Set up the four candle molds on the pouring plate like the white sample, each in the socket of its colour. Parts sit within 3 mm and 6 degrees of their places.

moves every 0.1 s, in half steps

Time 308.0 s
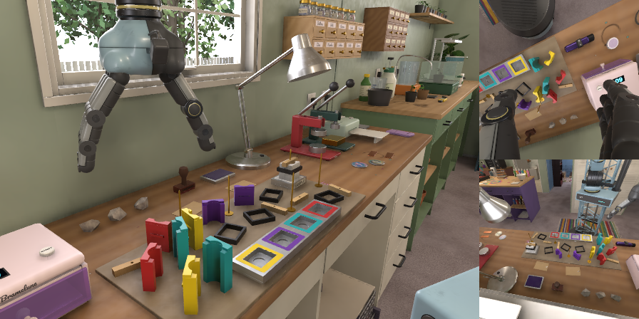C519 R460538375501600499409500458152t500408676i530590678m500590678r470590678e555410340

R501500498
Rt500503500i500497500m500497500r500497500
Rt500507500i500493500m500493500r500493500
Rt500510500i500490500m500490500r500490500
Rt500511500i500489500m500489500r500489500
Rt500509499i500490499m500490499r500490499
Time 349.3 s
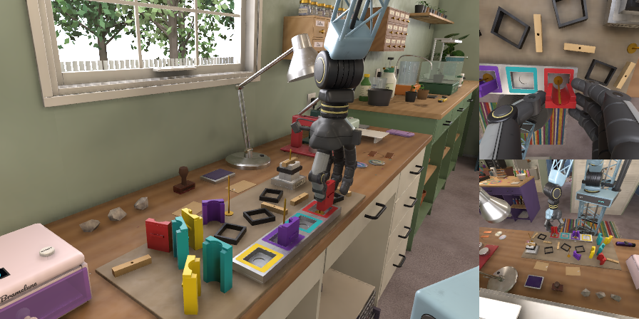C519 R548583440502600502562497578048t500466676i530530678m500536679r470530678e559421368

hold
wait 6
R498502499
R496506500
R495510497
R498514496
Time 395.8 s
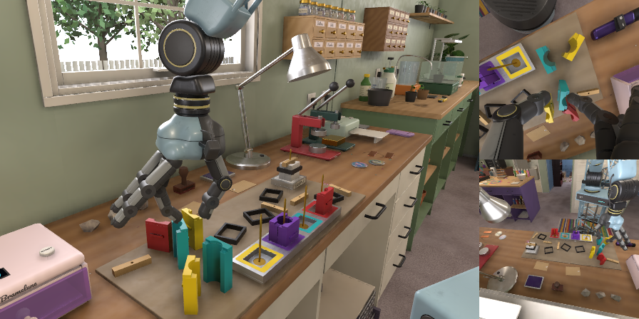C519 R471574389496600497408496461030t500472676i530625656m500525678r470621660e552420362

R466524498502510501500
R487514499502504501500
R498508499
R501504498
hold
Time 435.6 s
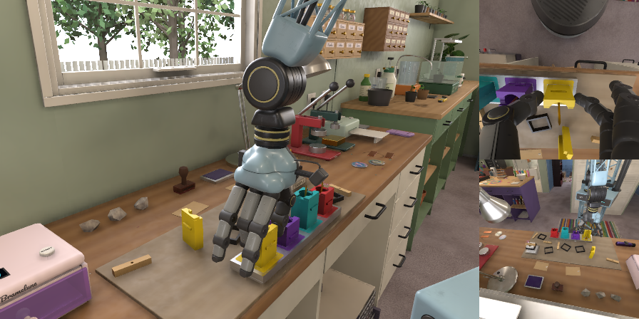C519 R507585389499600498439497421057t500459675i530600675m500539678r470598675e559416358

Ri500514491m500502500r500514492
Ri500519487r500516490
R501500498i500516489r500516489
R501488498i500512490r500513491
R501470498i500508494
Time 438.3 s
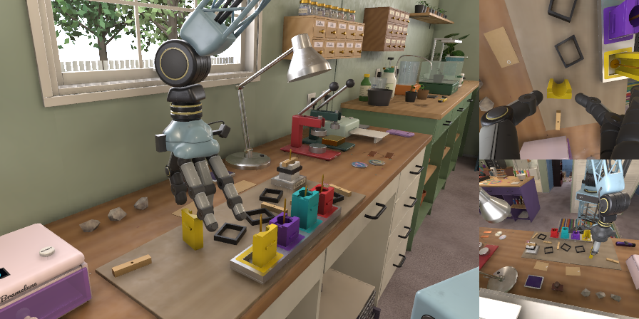C519 R470580410502600498562497421060t500457675i530625657m500541678r470623659e553434382

R500530496498500499500
R501534498
R501532498
R501524498t500501500m500498500r500502498
R500516496t500504500m500495500
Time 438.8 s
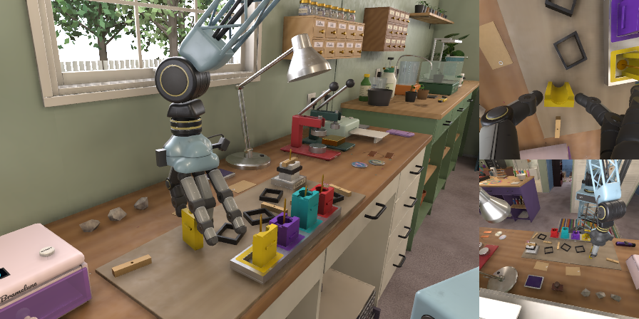C519 R470587410503600497562496421059t500457675i530625657m500540678r470622659e550437385

R501508498
R501504498t500504500m500495500
Rt500504500m500495500
Rt500504500
Rt500500501m500499500
Rt500503500i500497503m500495499r500502499
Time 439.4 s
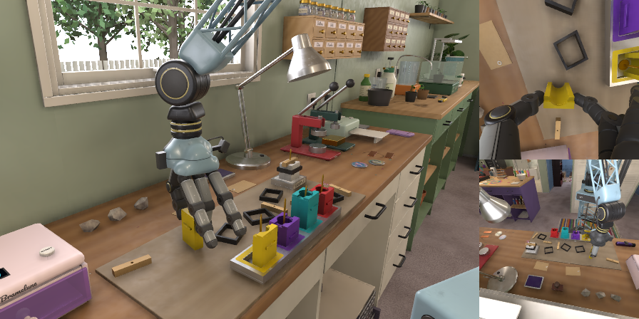C519 R470587410503600497562496421050t500461676i530625657m500535678r470621660e550438385

Rt500504499i500493506m500492498r500497502
Rt500505499r500493505
R507494497500506500500t500506499i500492506m500491498r500492506
R514484492499516502500i500492506r500492506
R529468483501536503500i500492506r500492505
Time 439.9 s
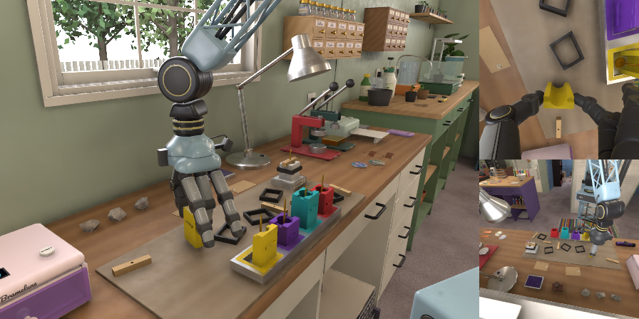C519 R472585409502600497556496417048t500462676i530614665m500533678r470613666e551436384

R550458472500558500500i500492505r500492505
R562456465500574500500i500492505r500492505
R567464464500582500500i500492505r500492505
R567480464500582500500i500492505r500492505
R567496464498582499500
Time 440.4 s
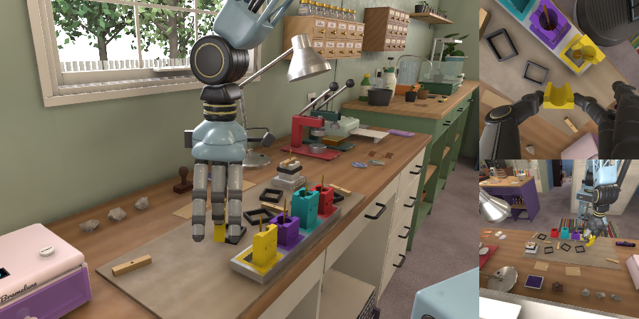C519 R487577401499600497493497400048t500462676i530602673m500533678r470601674e558422369

R567508464497582501500e502474459
R567512464499582502500e499476460
R559510466500570500500
R543508477498548499500
R524508489498526499500
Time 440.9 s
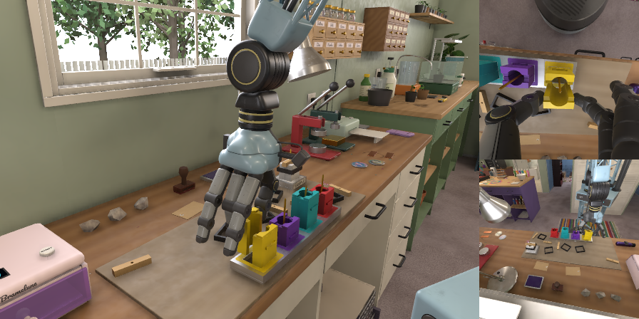C519 R501580394497600497440496420048t500462676i530600674m500533678r470599675e559415358

hold
R503504495501502498500
hold
hold
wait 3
R505502496498500499500
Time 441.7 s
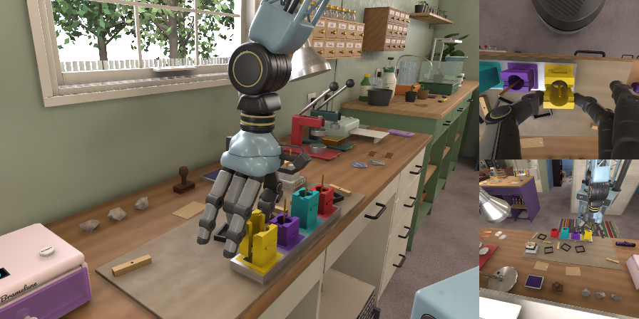C519 R501580393498600498438497422048t500462676i530600674m500533678r470599675e559415358

R509504494
R510506492
R510508492
R506508494501500498500
R501510498
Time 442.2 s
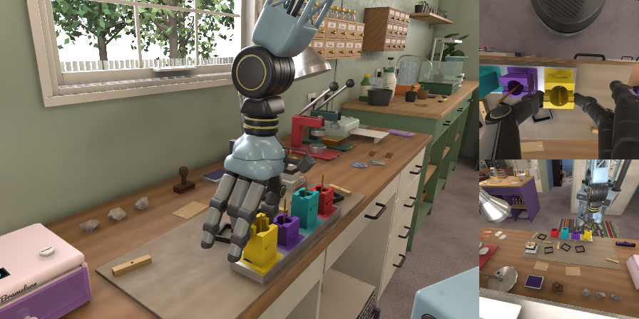C519 R503582392499600497438497422048t500462676i530600674m500533678r470599675e559415358

R498512499
R500516500
R501514498
R499510497
R501506498
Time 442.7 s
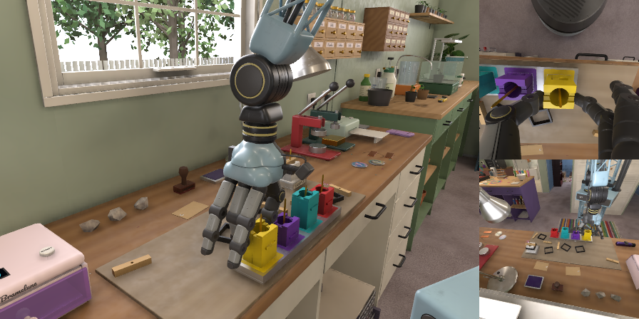C519 R503585392499600497438497422048t500462676i530600674m500533678r470599675e557417360

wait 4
Rt500503499m500496499
Rt500499500m500499500
Rm500501500
Rt500499500
Rt500499500m500501500
Rt500498500m500501500
Rt500495500m500504500
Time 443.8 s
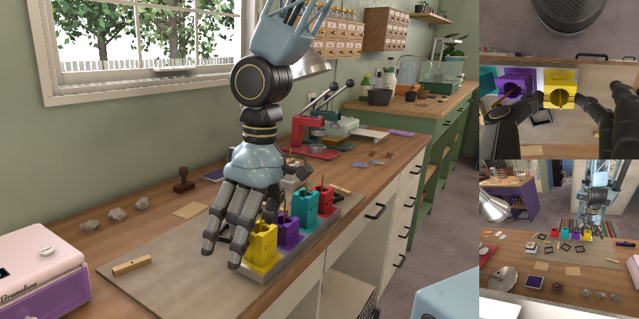C519 R503585392499600497438497422052t500460676i530600674m500536678r470599675e556417360

Rt500496500
Rt500498500i500507496r500507496
Ri500515491m500502500r500515490
Ri500515490r500519487
Ri500512491r500516489
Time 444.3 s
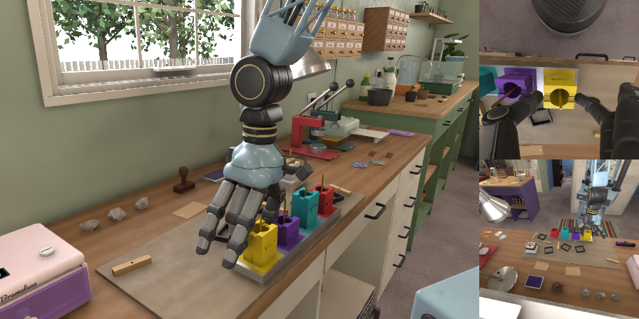C519 R503585392499600497438497422058t500458676i530613667m500539678r470611667e556417360

R501490498i500506495r500511492
R501472498i500507494r500507494
R496448510r500504496
R487430528r500503497
R480428544
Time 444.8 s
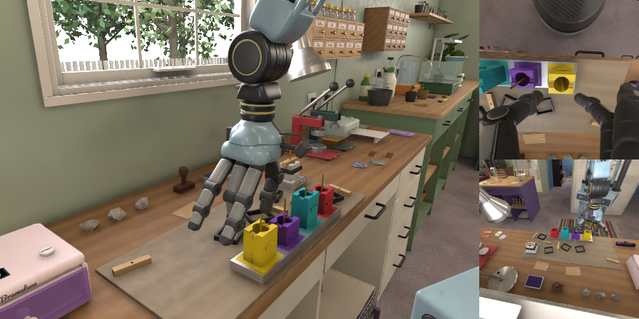C519 R501574396499600498438498422059t500458676i530614666m500539678r470624657e561414356

R475438551
R482458540
R491480522r500501500
hold
hold
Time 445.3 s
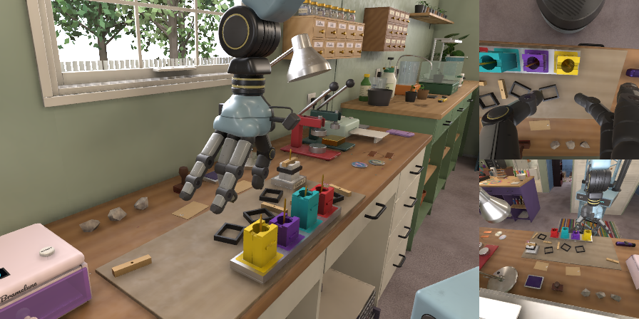C519 R498566403499600497438497422059t500458676i530614666m500539678r470625656e564413356

hold
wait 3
Rt500497501i500504497m500503501
Rt500485504m500515503
Rt500467505i500505496m500532504
Rt500455500i500505496m500543500
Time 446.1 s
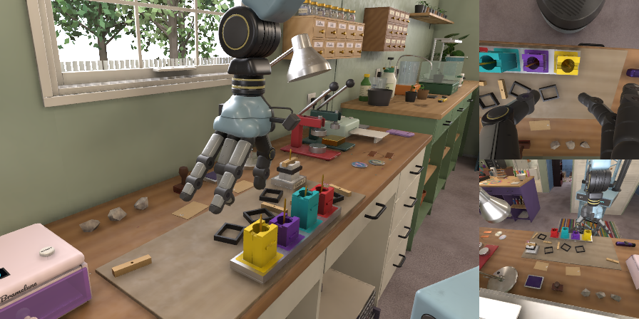C519 R498567403499600497438497422073t500451678i530617664m500548680r470625657e564413356

Rt500463497i500505496
Ri500505496m500522495
Ri500505496m500510497
Rt500494498
hold
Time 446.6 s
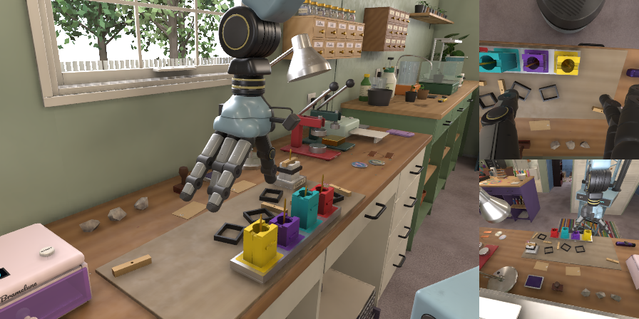C519 R498567403499600497438497422152t500410677i530623658m500589678r470625657e564413356

R500502500500506500500t500502499m500496500
R500500504500516500500t500507499m500492500
R494500513500534500500t500510499m500489500
R489498521502556501500t500510499m500489500
R485498528503572499500t500510500m500489500
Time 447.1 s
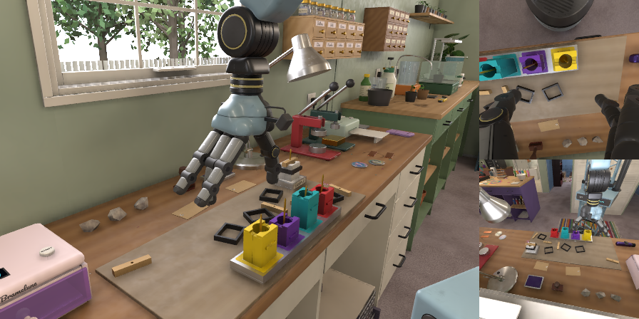C519 R497566405499600498422497438138t500417676i530623659m500579678r470625657e562413355

R485498531503576499500t500509500m500489500
R485502531501576498500t500507500m500489500
R485508531501578498500t500506500m500489500
R485518531501578498500t500506500m500489500
R485532531501578498500t500507500m500489500
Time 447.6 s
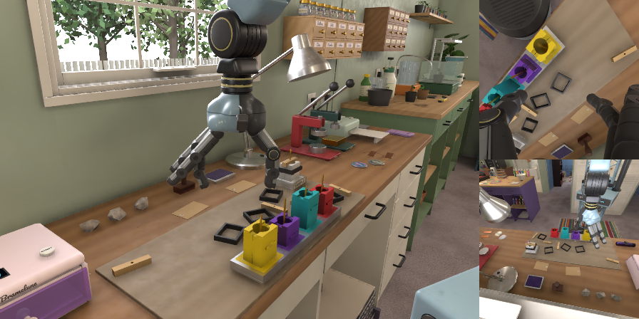C519 R492568414500600499400500501111t500428676i530623659m500562678r470625657e553416355

R489544526500566500500t500508500m500488500
R491552518502546501500t500509500m500488500
R496558510502526501500t500509500m500488496e454538525
R500562504t500509499m500488490e458538530
R500562500t500509499m500491489e465538533
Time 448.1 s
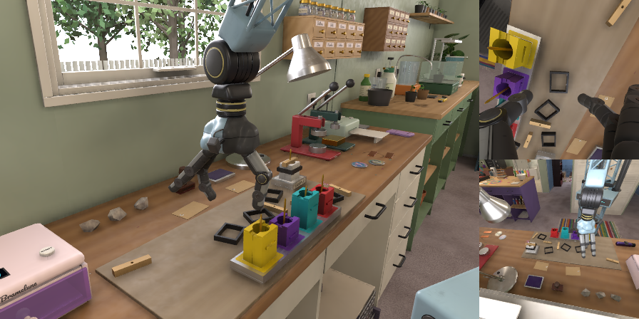C519 R490581418500600499407500537081t500439676i530623659m500543674r470625657e542424360

R503560499t500510500e472536534
R502556497t500510500m500497494e473536532
R501548498t500510496e476534530
R501540498t500511491e480530528
R501532498t500511486e483526523
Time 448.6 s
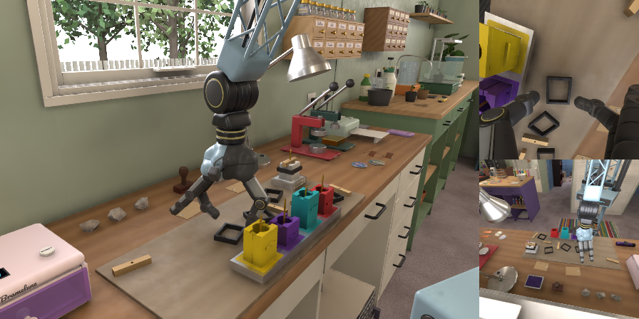C519 R490594418500600500407500537060t500453673i530623659m500537664r470625657e537430366

R501524498t500505499i500501499m500497499r500499501e486522519
R501514498t500499501i500502498m500501500r500499500e490516515
R501506498t500501497m500501500e494512513
Rt500502497m500499500e495510511
R502502497t500503498i500499500m500495498r500499500
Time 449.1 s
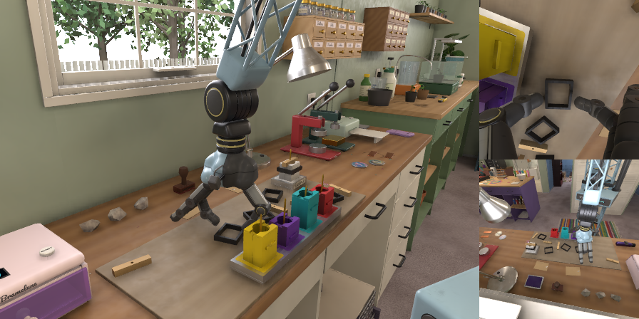C519 R490597418500600500407500537053t500460665i530622660m500537664r470620661e535432367

Rt500500497i500503497m500501500r500505495
Rt500500496i500505496m500502500r500503497
Ri500505496m500503501r500504497
Rt500500499i500505496
hold
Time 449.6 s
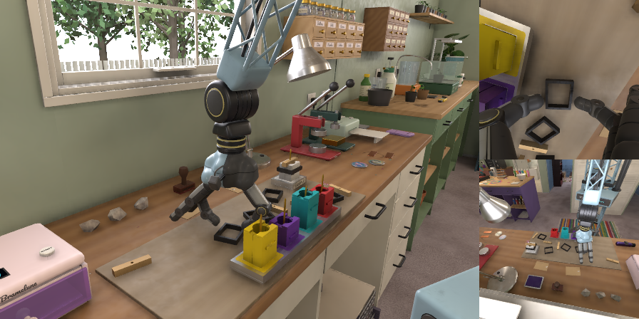C519 R490597418500600500407500536052t500461661i530624657m500537664r470619662e535432367

Rr500505496
R501502498r500505496
R500506500501500498500
R500512500499500497500
R499518497r500502498
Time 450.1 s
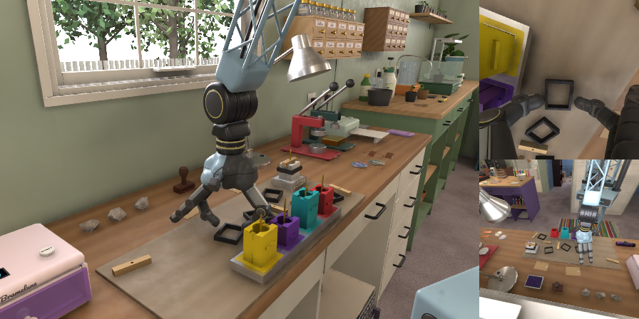C519 R490598418501600500407501536053t500461662i530623658m500537664r470623659e534433367

R501522498
R501520498
R501516498
R501512498
R500510500t500502497m500498497r500502498
